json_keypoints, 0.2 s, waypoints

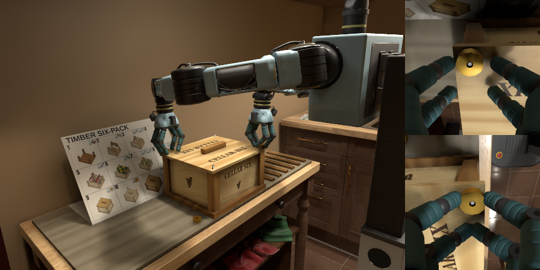R 333 41 197, 0 8 -100, -100 2 0, 19, tips 19 -17 130, 19 18 130, -19 4 126, -19 -6 127. L 543 295 198, -9 1 -100, -1 -100 -1, 35, tips 19 26 131, 19 -25 131, -19 -26 131, -19 25 131. Base. Camera -273 914 533, 69 -67 -27, -70 -71 -3
{"right": {"points": [332.3, 31.4, 316.5, 352.1, 41.1, 197.0, 313.3, 41.8, 196.9], "thumb": [19.2, -17.3, 129.9], "index": [18.6, 17.6, 130.3], "middle": [-18.6, 4.3, 126.3], "ring": [-18.6, -5.9, 126.5]}, "left": {"points": [553.5, 294.2, 317.5, 542.5, 267.8, 197.8, 542.9, 322.7, 198.2], "thumb": [18.5, 25.6, 130.9], "index": [18.6, -25.5, 131.0], "middle": [-18.6, -25.5, 130.5], "ring": [-18.6, 25.4, 131.0]}, "base": [0.0, 0.0, 0.000]}

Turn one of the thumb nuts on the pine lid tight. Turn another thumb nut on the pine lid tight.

{"right": {"points": [331.4, 34.0, 317.1, 343.8, 43.6, 197.5, 319.9, 44.4, 197.5], "thumb": [18.6, 3.7, 121.0], "index": [16.6, -15.1, 111.4], "middle": [-18.6, -14.6, 112.9], "ring": [-18.6, 13.9, 113.9]}, "left": {"points": [552.2, 298.8, 315.9, 542.6, 282.0, 196.3, 543.4, 315.4, 196.2], "thumb": [18.5, 14.8, 130.9], "index": [18.6, -14.6, 131.0], "middle": [-18.6, -14.6, 130.5], "ring": [-18.6, 14.5, 131.0]}}
